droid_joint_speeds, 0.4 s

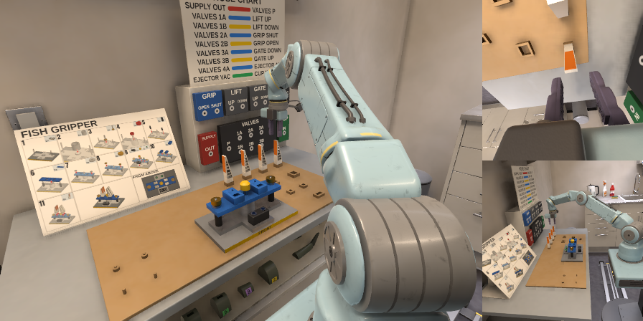R joints 38 58 10 47 -35 91 -147, 628 -384 149, -1 1 -100, 100 0 -1, 33. Torso joints 514. Base. Camera -29 252 410, 76 -53 -37, -59 -80 -6

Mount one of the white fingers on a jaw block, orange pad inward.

[0.02, 0.04, 0.02, 0.09, 0.04, -0.19, 0.07, 0.54, 0.000, 0.000, 0.000, 0.000]
